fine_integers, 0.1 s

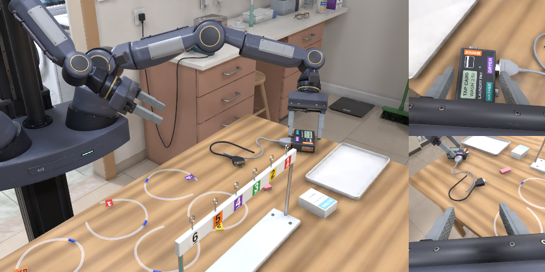R 380 183 150, 54 65 -53, 77 -64 0, 70. L 572 558 34, 39 -51 -77, -79 -61 0, 71. Camera 1187 -345 605, -67 57 -48, 65 76 0
38026,18318,15018,-22040,-10423,-12229,7014,57238,55753,3431,24239,-11908,8808,7115

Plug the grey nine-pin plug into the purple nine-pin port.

38032,18339,15017,-22038,-10422,-12230,7014,57146,55782,4794,24497,-11624,8765,7115
